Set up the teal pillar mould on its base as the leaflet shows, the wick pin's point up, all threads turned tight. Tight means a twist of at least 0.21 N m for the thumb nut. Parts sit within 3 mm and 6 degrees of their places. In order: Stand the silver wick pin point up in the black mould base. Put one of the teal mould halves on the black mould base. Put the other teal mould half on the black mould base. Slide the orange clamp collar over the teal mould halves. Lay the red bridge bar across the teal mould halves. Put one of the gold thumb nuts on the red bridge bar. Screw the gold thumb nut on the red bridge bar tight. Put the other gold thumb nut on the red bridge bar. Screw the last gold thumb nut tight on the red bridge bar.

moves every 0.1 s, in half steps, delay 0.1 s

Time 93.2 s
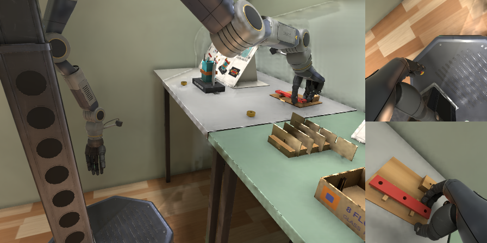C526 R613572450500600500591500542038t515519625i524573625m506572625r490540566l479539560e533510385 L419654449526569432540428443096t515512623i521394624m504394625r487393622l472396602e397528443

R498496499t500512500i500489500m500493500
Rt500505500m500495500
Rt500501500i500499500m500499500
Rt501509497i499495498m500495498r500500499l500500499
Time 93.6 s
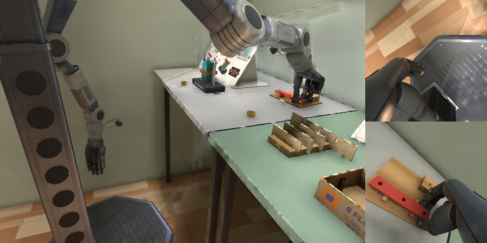C526 R613572450500600500591500542020t515528625i524562626m506563626r490540566l479539560e533510385 L419654449526569432540428443096t515512623i521394624m504394625r487393622l472396602e397528443

Rt502520493i498491496m499492496r500500497l500500497
Rt502526490i498487495m499489495l501500497
Rt502524491r500500497
Rt502524491i498486495m500488495r500500497l501501497
hold
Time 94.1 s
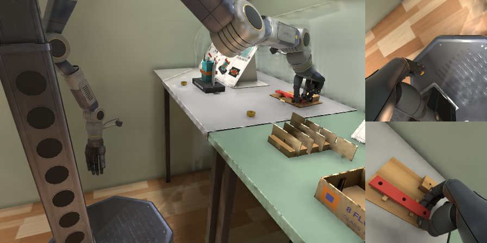C526 R613572450500600500591500542016t515530624i524562625m506562625r490540563l479539557e533510385 L419654449526569432540428443096t515512623i521394624m504394625r487393622l472396602e397528443

Rr500500497l500500498
R498494499r500500497l500500498
R498474499
R496450500
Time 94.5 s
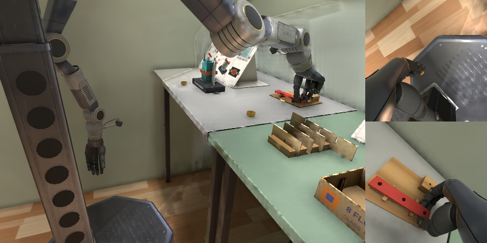C526 R613572450500600500591500542016t515530624i524562625m507562625r490540559l479539554e533510385 L419654449526569432540428443096t515512623i521394624m504394625r487393622l472396602e397528443

R483430508502502501500r500501498l500501498
R466424515
R440438529502502501500
R418458539502502501500t503524491r499502499l500501499e485516495
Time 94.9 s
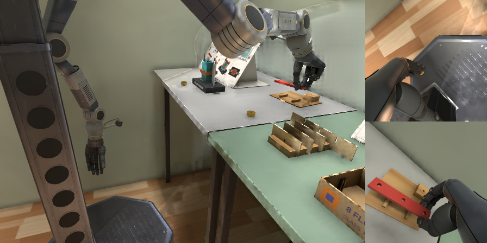C526 R609558452500600501591500542016t515530624i524562625m507562625r491540557l479540552e533510382 L419654449526569432540428443096t515512623i521394624m504394625r487393622l472396602e397528443

R408468545502502501500e484518501
R407468547502504501500e484516510
R406468546e485514517
R406468545501502503500e488510521
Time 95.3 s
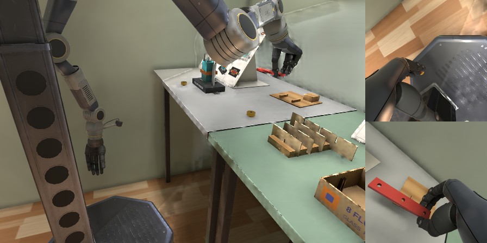C526 R591550461500600502592499539016t516530624i524562625m507561625r490542556l478541551e529514382 L419654449526569432540428443096t515512623i521394624m504394625r487393622l472396602e397528443

R406468546501502503500e491506524
R406468546501502503500e493504530
R408468545504502502500e493500534
R409468544e494498537
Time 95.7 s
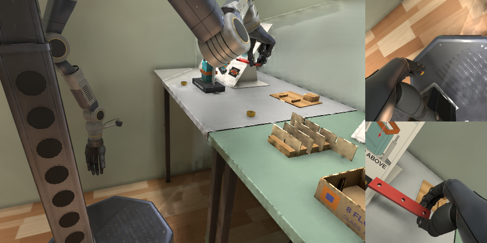C526 R570543471499600503593500538016t516530624i524562625m507561625r490542556l478541551e527516387 L419654449526569432540428443096t515512623i521394624m504394625r487393622l472396602e397528443

R409468544502502501500e495494544
R408468545502504501500e496490551
R409470544
R414476542502502501500
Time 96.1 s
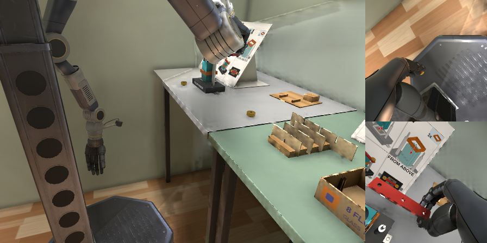C526 R550536482499600505593499536016t516530624i524562625m507561625r490542556l478541551e525515396 L419654449526569432540428443096t515512623i521394624m504394625r487393622l472396602e397528443

R440502529
R466526515501502503500
R485524504
hold
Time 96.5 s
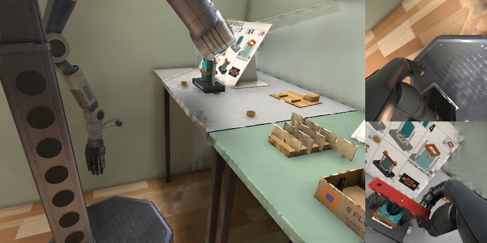C526 R536536488498600506594500534016t516530624i524562625m507561625r490542556l478541551e522515403 L418654449526569432540428443096t515512623i521394624m504394625r487393622l472396602e397528443

hold
hold
hold
hold
R502500496
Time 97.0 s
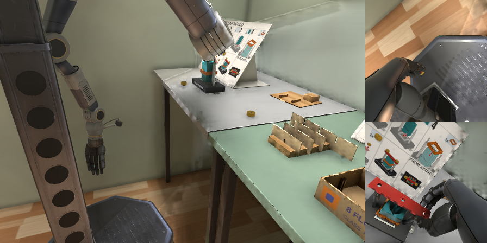C526 R536538489498600506594500534016t516530624i524562625m507561625r490542556l478541551e522515403 L419654449526569432540428443096t515512623i521394624m504394625r487393622l472396602e397528443

hold
R499498497
hold
hold
R498506499
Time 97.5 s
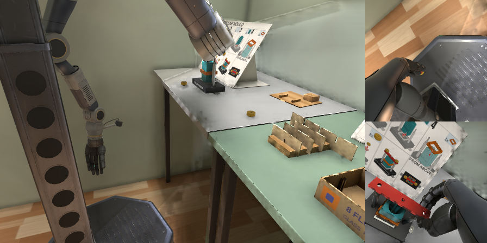C526 R536538488497600506594500534016t516530624i524562625m507561625r490542556l478541551e522515403 L419654449526569432540428443096t515512623i521394624m504394625r487393622l472396602e397528443

R498514499
R498516499501498498500
R498510499
R499508497
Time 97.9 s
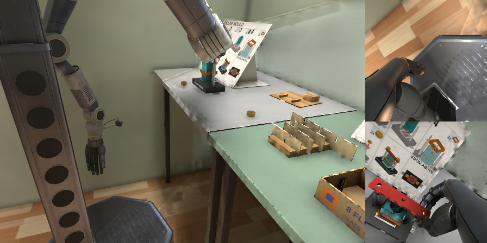C526 R536541489498600506594500535016t516530624i524562625m507561625r490542556l478541551e521516402 L419654449526569432540428443096t515512623i521394624m504394625r487393622l472396602e397528443

R499508497
hold
hold
hold
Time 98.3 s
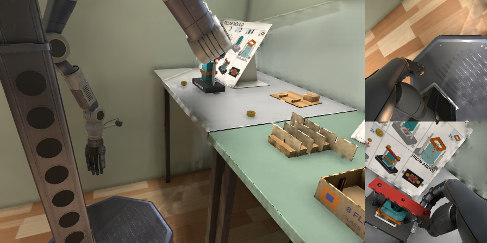C526 R536542488498600506594499535016t516530624i524562625m507561625r490542556l478541551e520517402 L419654449526569432540428443096t515512623i521394624m504394625r487393622l472396602e397528443

R499494497502500501500
R499488497504500502500
R499486497
R500486500498502499500
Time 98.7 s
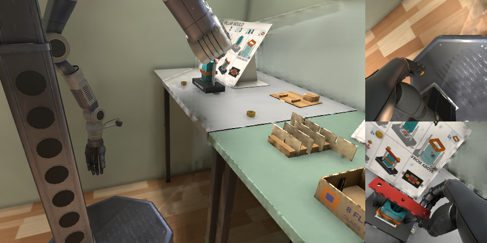C526 R536541488497600508594500535016t516530624i524562625m507561625r490542556l478541551e520517401 L419654449526569432540428443096t515512623i521394624m504394625r487393622l472396602e397528443

R499490502
R498496499498500499500
hold
hold
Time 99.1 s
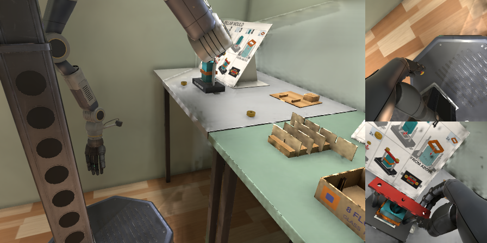C526 R536539488498600506594500534016t516530624i524562625m507561625r490542556l478541551e521516403 L419654449526569432540428443096t515512623i521394624m504394625r487393622l472396602e397528443

R499504497
R499510497498500499500e504498495
R499512497
R501508498500500500500
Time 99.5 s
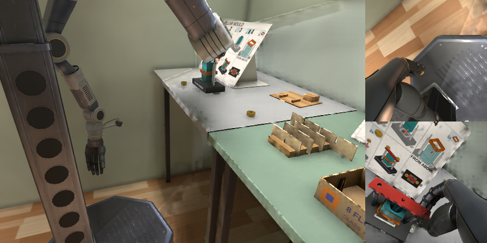C526 R536541488498600505594500534016t516530624i524562625m507561625r490542556l478541551e521516402 L418654449526569432540428443096t515512623i521394624m504394625r487393622l472396602e397528443

R499504497
hold
hold
hold
R497500501
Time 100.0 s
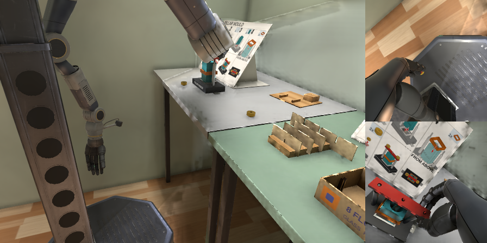C526 R536542488498600505594500534016t516530624i524562625m507561625r490542556l478541551e521516402 L419654449526569432540428443096t515512623i521394624m504394625r487393622l472396602e397528443

hold
R497502501
R498504499
R499506497
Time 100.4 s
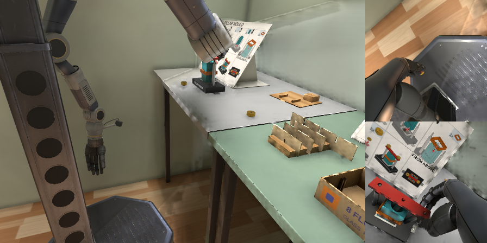C526 R536543489498600505594500534016t516530624i524562625m507561625r490542556l478541551e521516402 L419654449526569432540428443096t515512623i521394624m504394625r487393622l472396602e397528443

R499504497
hold
hold
R499504497
R499508497
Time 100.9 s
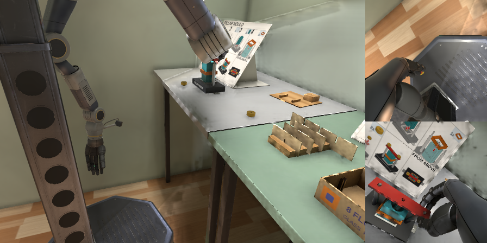C526 R536543488498600505594500534016t516530624i524562625m507561625r490542556l478541551e521517402 L419654449526569432540428443096t515512623i521394624m504394625r487393622l472396602e397528443

R501510498498500499500
R500512500496500498500
R497512501496500498500
R497510501496500498500
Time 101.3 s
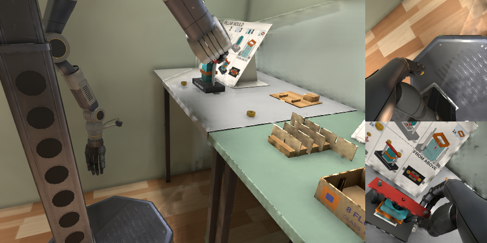C526 R536546488499600504594500534016t516530624i524562625m507561625r490542556l478541551e520517402 L419654449526569432540428443096t515512623i521394624m504394625r487393622l472396602e397528443

R498504499496500498500
hold
hold
hold
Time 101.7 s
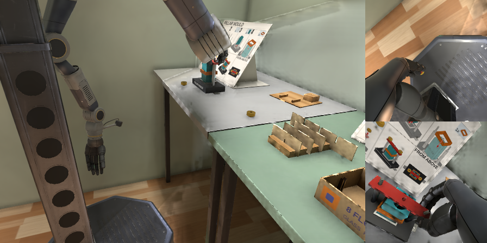C526 R536547489500600501594500534017t516530624i524562625m507561625r490543556l478541551e520517403 L419654449526569432540428443096t515512623i521394624m504394625r487393622l472396602e397528443

Rt502519494i499490497m499491496r500501500
Rt501506498i500496499m499497499
Rt500499500i500501500m500501500r500499500
Rt500498500i499502500m500502500r500499500
Rt500497500i499503500m501503500
Rt500497500i500504500m500504500
Rt500494500i500506500m500507500r500500503l500499501
